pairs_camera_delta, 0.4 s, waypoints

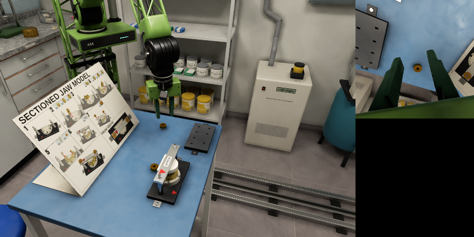R -47 -10 931, 1 83 56, -95 18 -25, 40. Base. Camera 1513, -1 -82 -57

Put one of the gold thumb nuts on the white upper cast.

position x=-9 y=+25 z=+130 rotation rx=+0.3 ry=-19.5 rz=-13.1 | base forward=+0 left=+0 turn_left=+0.0
